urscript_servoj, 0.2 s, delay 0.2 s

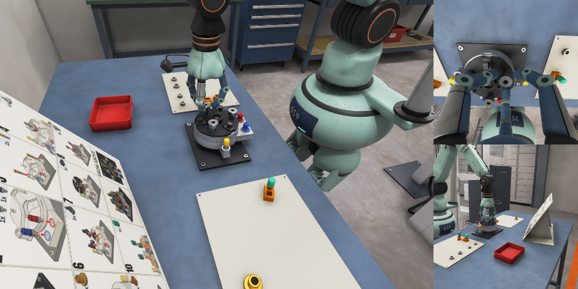R joints -4 20 116 -1 38 123, 423 31 107, 0 0 -100, -48 -88 0, 32, tips 0 -24 147, 20 12 146, -21 12 147. Torso joints 298. Base. Camera 565 538 453, -25 -69 -68, -95 30 4
servoj([-0.0727, 0.3440, 2.0190, -0.0136, 0.6704, 2.1539])
rq_move(197)
set_thumb([0.000, -0.024, 0.147])
set_index([0.020, 0.012, 0.146])
set_middle([-0.021, 0.012, 0.147])
set_torso([0.298])
set_base([0.000, 0.000, 0.0000])

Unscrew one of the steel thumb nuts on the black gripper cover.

servoj([-0.0718, 0.3445, 2.0182, -0.0118, 0.6712, 2.6765])
set_thumb([0.000, -0.025, 0.147])
set_index([0.020, 0.012, 0.147])
set_middle([-0.022, 0.013, 0.146])
